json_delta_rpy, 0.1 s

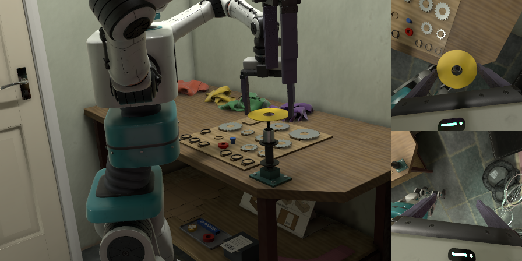R 333 -426 460, 0 0 -100, 0 -100 0, 128. L 414 98 218, 3 7 -100, 88 -48 -1, 123. Base. Camera 136 -1299 650, 4 95 -32, 99 -6 -8

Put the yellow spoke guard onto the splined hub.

{"left": {"position": {"x": -0.2, "y": -2.0, "z": -10.6}, "grip": 0.89}}
